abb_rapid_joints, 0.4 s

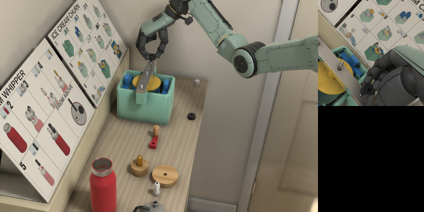R joints 30 50 64 31 -93 -52, 748 -258 211, 0 1 -100, 87 48 0, 20, tips 20 39 148, 31 79 150, 7 76 149, -14 52 68. Torso joints 717. Camera 185 1074 1068, 29 -74 -60, -92 -40 4
MoveAbsJ [30.5,49.7,64.0,31.4,-92.7,-51.9], vmax, fine, tool0;
g_MoveTo 19.7;
Set_thumb [20.0,38.6,147.8];
Set_index [30.7,78.5,149.8];
Set_middle [7.5,76.2,149.1];
Set_ring [-13.5,51.6,67.7];
Set_torso [717.3];

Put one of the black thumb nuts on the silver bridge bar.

MoveAbsJ [30.9,48.2,64.9,32.6,-91.0,-52.8], vmax, fine, tool0;
g_MoveTo 5.1;
Set_thumb [21.1,52.9,143.2];
Set_index [29.4,70.4,147.5];
Set_middle [7.4,69.1,146.5];
Set_ring [-13.5,50.7,68.3];
